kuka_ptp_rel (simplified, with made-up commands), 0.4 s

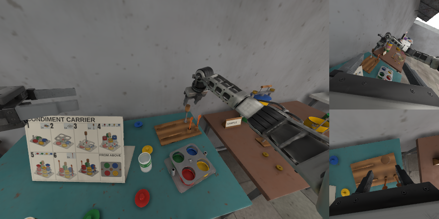R joints 66 34 -49 64 -125 84 14, 632 -297 195, 34 3 -94, 8 -100 -1, 62. L joints 29 29 12 131 -87 84 -3, 386 142 431, 40 -90 -19, -89 -43 16, 110. Torso joints 472. Base. Camera 125 -19 560, 78 -18 -60, -23 -97 0

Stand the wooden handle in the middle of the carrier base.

R: PTP_REL {A1 1.45, A2 -2.02, A3 -0.41, A4 -4.75, A5 -0.81, A6 -1.07, A7 -0.26}
L: PTP_REL {A1 -0.01, A2 -0.01, A3 -0.01, A4 -0.09, A5 0.00, A6 0.01, A7 -0.08}
